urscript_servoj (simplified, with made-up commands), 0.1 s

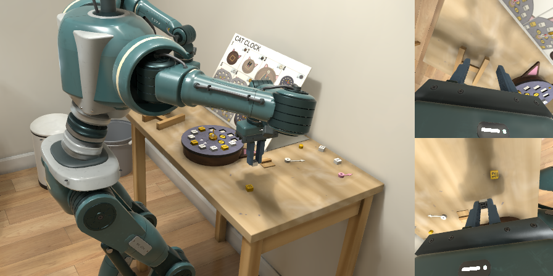R joints 90 61 -108 126 -101 76 -16, 351 -233 847, 0 -1 -100, -99 13 0, 17. L joints 103 55 -116 124 -92 73 -88, 367 214 879, -1 0 -100, 42 -91 0, 60. Torso joints 364. Base. Camera -382 -1105 1519, 48 74 -47, 85 -53 4
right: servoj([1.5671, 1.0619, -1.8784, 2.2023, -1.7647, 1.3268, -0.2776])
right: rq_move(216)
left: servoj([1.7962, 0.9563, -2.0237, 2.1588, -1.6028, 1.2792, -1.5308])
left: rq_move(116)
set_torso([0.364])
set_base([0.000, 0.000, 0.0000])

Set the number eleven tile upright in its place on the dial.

right: servoj([1.5758, 0.8483, -1.8513, 2.1485, -1.7265, 1.3326, -0.1585])
right: rq_move(232)
left: servoj([1.7957, 0.9571, -2.0240, 2.1586, -1.6030, 1.2782, -1.5317])
